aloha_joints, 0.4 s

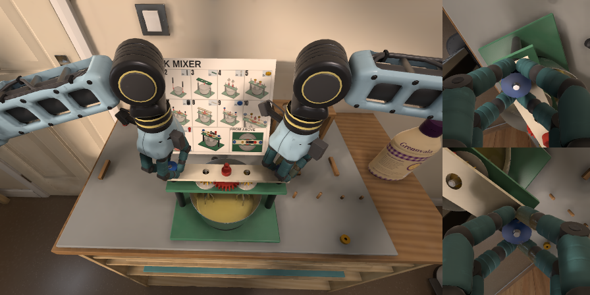R joints 106 47 -95 122 103 -90 128, 379 -129 1058, -1 0 -100, 60 -80 0, 0, tips 19 -8 130, 19 8 130, -19 8 130, -19 -7 130. L joints 89 41 -78 120 95 -100 -128, 384 110 1057, 0 0 -100, 89 -45 0, 0, tips 19 7 130, 19 -8 131, -19 -8 130, -19 8 130. Torso joints 732. Base. Head 0 50. Camera 131 1 1428, 64 0 -77, 0 -100 0
[1.550, 0.723, -1.358, 2.086, 1.655, -1.750, -2.240, 0.00, 0.019, 0.007, 0.130, 0.019, -0.008, 0.131, -0.019, -0.008, 0.130, -0.019, 0.008, 0.130, 1.846, 0.813, -1.659, 2.130, 1.795, -1.571, 2.233, 0.00, 0.019, -0.008, 0.130, 0.019, 0.008, 0.130, -0.019, 0.008, 0.130, -0.019, -0.007, 0.130, 0.732, 0.000, 0.000, 0.000, 0.002, 0.873]

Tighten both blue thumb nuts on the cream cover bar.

[1.534, 0.720, -1.337, 2.091, 1.646, -1.765, -2.845, 0.00, 0.018, 0.008, 0.130, 0.019, -0.007, 0.130, -0.019, -0.008, 0.130, -0.019, 0.008, 0.130, 1.884, 0.811, -1.695, 2.129, 1.813, -1.547, 2.826, 0.00, 0.019, -0.002, 0.128, 0.019, -0.003, 0.126, -0.019, -0.003, 0.126, -0.019, 0.002, 0.126, 0.732, 0.000, 0.000, 0.000, 0.003, 0.873]
